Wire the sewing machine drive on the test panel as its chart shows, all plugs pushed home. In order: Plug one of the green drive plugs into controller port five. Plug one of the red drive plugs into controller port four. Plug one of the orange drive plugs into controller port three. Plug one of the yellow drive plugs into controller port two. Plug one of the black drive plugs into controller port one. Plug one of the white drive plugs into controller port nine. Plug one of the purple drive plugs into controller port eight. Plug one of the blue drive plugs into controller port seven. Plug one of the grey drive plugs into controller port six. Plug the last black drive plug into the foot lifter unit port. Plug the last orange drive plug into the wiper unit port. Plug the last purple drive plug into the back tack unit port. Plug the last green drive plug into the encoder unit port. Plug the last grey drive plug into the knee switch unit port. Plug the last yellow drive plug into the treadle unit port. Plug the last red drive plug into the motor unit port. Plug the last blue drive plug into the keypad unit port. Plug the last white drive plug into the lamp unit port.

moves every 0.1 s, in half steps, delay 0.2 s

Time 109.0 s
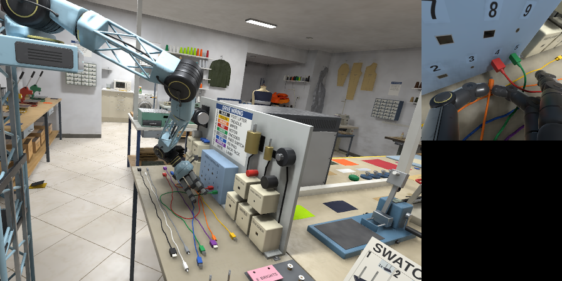C514 R503636528575564483490485402004t500483661i530597675m500510659r470609670e476506466

hold
R500496500
hold
hold
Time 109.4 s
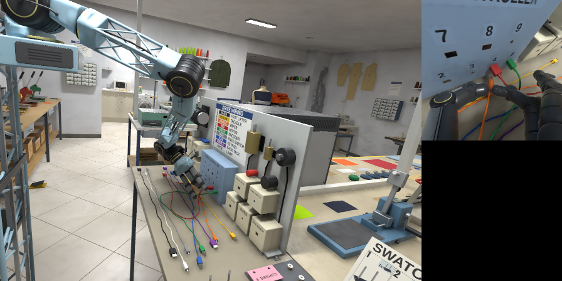C514 R504631528575564483490485402004t500483661i530595676m500510660r470609670e478503465

hold
hold
R497500500
R487496495497496500500
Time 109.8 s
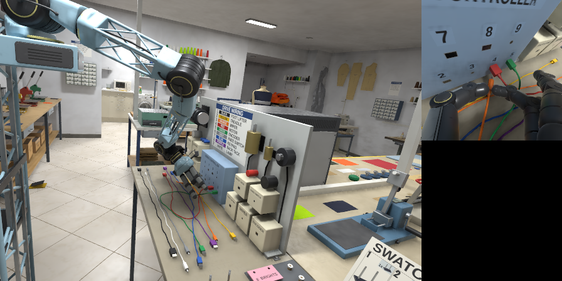C514 R503631528575564483490485402004t500483661i530595676m500510660r470609670e478503465

R473490489496492498500
R453484482493486497500
R440482476491480497500
R436482479487474495500
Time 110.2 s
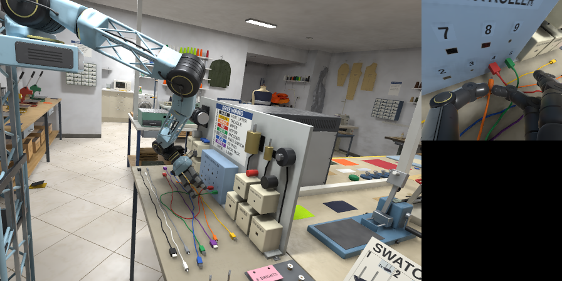C514 R501630527576563484493484402004t500483661i530595676m500510660r470609670e478502465

R445486484484470494500e503486518
R465496495484468494500
R486504505484470491500
R506510515486470490500
